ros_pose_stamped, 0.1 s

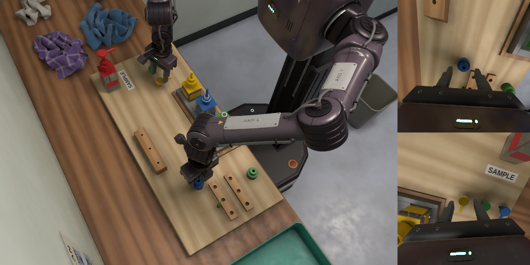R 452 -203 95, 12 0 -99, 37 -93 4, 47. L 528 213 93, 0 0 -100, -99 -13 0, 52. Base. Camera 770 558 1168, -26 -40 -88, -86 50 3
right_pose: {position: {x: 0.4519, y: -0.2030, z: 0.0951}, orientation: {x: 0.980, y: 0.188, z: 0.057, w: 0.011}}
right_gripper: {position: 0.0468}
left_pose: {position: {x: 0.5278, y: 0.2133, z: 0.0934}, orientation: {x: -0.753, y: 0.658, z: 0.002, w: 0.000}}
left_gripper: {position: 0.0525}
base: {forward: 0.0000, left: 0.0000, turn_left: 0.000}

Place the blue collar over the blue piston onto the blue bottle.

right_pose: {position: {x: 0.4520, y: -0.2030, z: 0.0950}, orientation: {x: 0.980, y: 0.188, z: 0.057, w: 0.011}}
left_pose: {position: {x: 0.5275, y: 0.2132, z: 0.0826}, orientation: {x: -0.755, y: 0.655, z: -0.002, w: -0.001}}
base: {forward: -0.0001, left: 0.0001, turn_left: 0.000}
